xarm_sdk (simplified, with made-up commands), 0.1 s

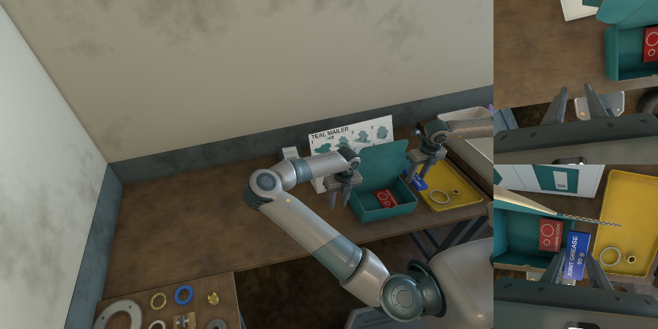R 546 -181 141, 0 -1 -100, 0 -100 1, 44. L 485 195 162, 0 0 -100, 0 -100 0, 39. Base. Camera -129 569 1101, 71 -4 -71, -17 -98 -11
right.set_servo_cartesian([545.6, -181.1, 140.8, 179.5, 0.0, 0.2])
right.set_gripper_position(295)
left.set_servo_cartesian([484.5, 194.6, 161.5, 179.8, 0.1, -0.1])
left.set_gripper_position(259)
base.move(0.0, 0.0, 0.0)

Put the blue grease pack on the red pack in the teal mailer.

right.set_servo_cartesian([551.5, -117.1, 129.9, 179.9, 0.0, 0.2])
right.set_gripper_position(278)
left.set_servo_cartesian([484.3, 194.4, 161.6, 179.8, 0.0, -0.1])
